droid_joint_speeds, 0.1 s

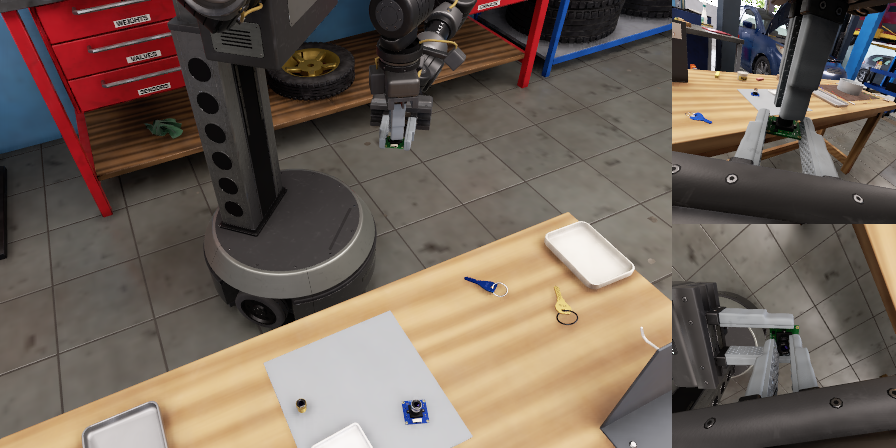R joints -43 137 46 129 -63 20 143, 420 -321 881, 0 0 -100, 40 -91 0, 13. L joints 65 -6 -101 91 16 -15 -116, 419 -318 854, 16 -99 0, -99 -16 0, 31. Torso joints 565. Camera 601 -1041 1393, -27 65 -71, 94 35 -4

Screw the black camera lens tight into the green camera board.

[0.02, 0.01, -0.03, 0.00, 0.03, 0.01, 0.97, 0.90, 0.00, 0.00, 0.00, 0.00, 0.00, 0.00, 0.00, 0.77, 0.000]
